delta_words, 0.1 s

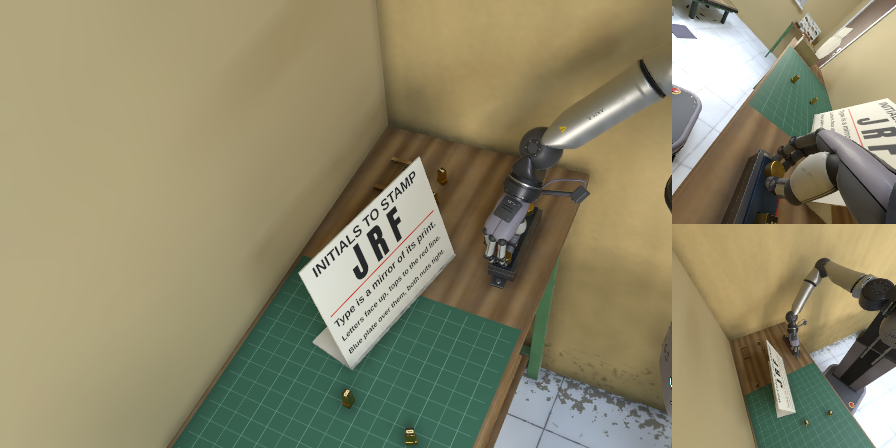R 169 977 769, 0 100 0, -73 0 -69, 14, tips 12 26 104, 21 53 105, 4 53 105, -8 34 50. Base. Camera 1023, -10 74 66, 99 13 0

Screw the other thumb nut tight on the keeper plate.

R left 1 up 2 near 1 cw 5 close 14t505529487i497486495m500487494r500501498 B500500500
